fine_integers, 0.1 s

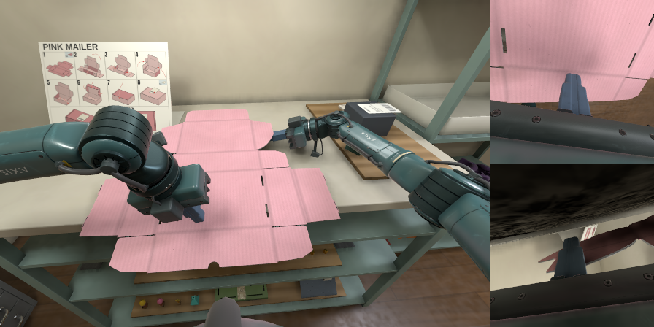R 679 -127 885, 33 87 -36, -94 35 0, 0. L 367 63 914, 20 -27 -94, -8 -96 26, 0. Base. Camera 115 -7 1237, 78 -7 -63, -8 -100 0
67884,-12734,88521,-11526,16618,7911,0,36731,6274,91398,28571,-692,3078,0,0,0,0

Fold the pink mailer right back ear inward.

67882,-12747,88519,-11526,16618,7916,0,42433,6331,91710,27703,-1254,5922,0,-5,-15,-1
